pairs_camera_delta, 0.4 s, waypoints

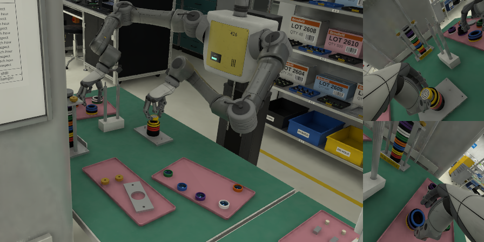R -419 -93 1723, -9 90 42, -79 20 -58, 60, tips 12 12 134, 26 88 136, 6 89 136, -11 43 71. L -114 -24 1560, -9 90 43, 81 -18 55, 27, tips 15 -28 134, 26 -71 135, 7 -71 135, -11 -47 60. Base. Camera 755, 9 -90 -43

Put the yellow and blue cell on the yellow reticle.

R: position x=+0 y=+8 z=+3 rotation rx=-0.1 ry=-0.1 rz=+0.0 grip=-5 thumb thumb_x=+0 thumb_y=+5 thumb_z=-1 index index_x=+0 index_y=-2 index_z=-1 middle middle_x=+0 middle_y=-3 middle_z=-1 ring ring_x=+0 ring_y=+0 ring_z=-1 | L: position x=-1 y=+6 z=+3 grip=-15 thumb thumb_x=+0 thumb_y=-14 thumb_z=-3 index index_x=-1 index_y=+7 index_z=-2 middle middle_x=+0 middle_y=+5 middle_z=-2 ring ring_x=+0 ring_y=+1 ring_z=+0 | base forward=+0 left=+0 turn_left=+0.0
